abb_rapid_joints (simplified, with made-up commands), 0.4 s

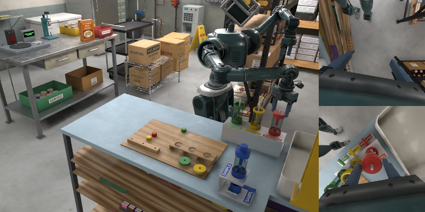R joints 86 44 -77 79 85 -99 135, 544 -285 227, 0 -1 -100, 98 -20 0, 61. L joints -15 124 40 129 -51 85 -126, 304 246 351, 0 0 -100, -1 100 0, 110. Torso joints 484. Base. Camera 963 -1516 861, -64 61 -47, 69 73 1
T_ROB_R: MoveAbsJ [86.3,44.3,-77.3,78.6,85.0,-99.4,134.8], v10, fine, tool0;
T_ROB_R: g_MoveTo 61.2;
T_ROB_L: MoveAbsJ [-14.7,124.2,40.0,128.7,-51.2,84.7,-126.0], v10, fine, tool0;
T_ROB_L: g_MoveTo 110.0;
Set_torso [483.5];
Set_base [0.0,0.0,0.0];

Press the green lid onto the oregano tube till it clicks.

T_ROB_R: MoveAbsJ [86.9,44.6,-77.0,78.8,85.3,-100.3,134.7], v20, fine, tool0;
T_ROB_R: g_MoveTo 69.0;
T_ROB_L: MoveAbsJ [-14.7,124.2,40.0,128.8,-51.3,84.7,-126.0], v10, fine, tool0;
Set_base [0.0,0.1,0.0];
